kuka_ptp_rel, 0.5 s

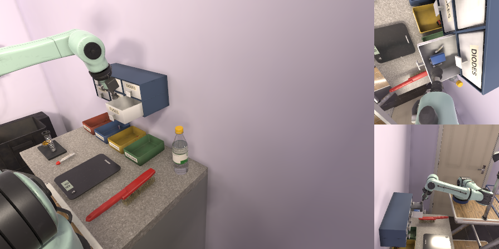R joints -98 76 -102 104 83 80 81, 661 280 329, 33 11 -94, 94 -2 33, 40. Camera 306 -370 613, 65 56 -51, 64 -77 -2

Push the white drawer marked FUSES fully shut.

PTP_REL {A1 -12.39, A2 13.25, A3 -1.60, A4 11.17, A5 4.81, A6 -7.31, A7 3.10}
